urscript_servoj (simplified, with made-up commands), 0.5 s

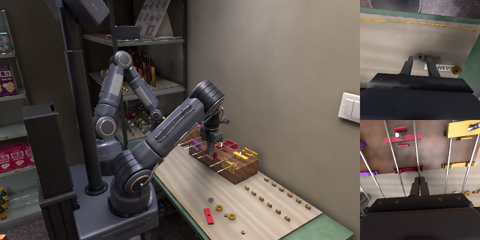R joints -8 51 25 84 -42 64 -135, 507 -27 923, 0 0 -100, 8 -100 0, 4. L joints 16 30 8 124 -49 32 34, 363 251 843, 0 0 -100, 1 100 0, 37. Torso joints 519. Base. Camera -138 -882 1522, 45 81 -37, 87 -50 -2
right: servoj([-0.1317, 0.8910, 0.4305, 1.4671, -0.7281, 1.1229, -2.3630])
right: rq_move(246)
left: servoj([0.2717, 0.5198, 0.1372, 2.1697, -0.8480, 0.5635, 0.5911])
left: rq_move(169)
set_torso([0.519])
set_base([0.000, 0.000, 0.0000])

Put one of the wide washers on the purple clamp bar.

right: servoj([-0.1282, 0.9085, 0.4239, 1.4593, -0.7378, 1.1061, -2.3646])
right: rq_move(255)
left: servoj([0.2534, 0.5802, 0.0869, 2.1703, -0.9133, 0.5005, 0.6435])
